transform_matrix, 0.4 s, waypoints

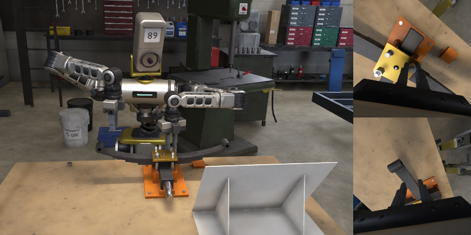R 395 -107 233, 0 0 -100, -99 16 0, 30. L 372 128 139, -1 0 -100, -45 89 0, 18. Base. Camera 1661 92 720, -94 4 -33, 3 100 3
right matrix: -0.158 -0.987 0.001 0.395 -0.987 0.158 -0.002 -0.107 0.002 -0.002 -1.000 0.233; gripper: 0.030
left matrix: -0.894 -0.449 -0.005 0.372 -0.449 0.894 -0.001 0.128 0.005 0.002 -1.000 0.139; gripper: 0.018
base: 0.000 0.000 0.000

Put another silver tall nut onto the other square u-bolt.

right matrix: -0.142 -0.990 -0.002 0.395 -0.990 0.142 -0.004 -0.108 0.004 0.001 -1.000 0.233
left matrix: -0.867 0.499 0.002 0.373 0.499 0.867 0.001 0.127 -0.001 0.001 -1.000 0.137; gripper: 0.000
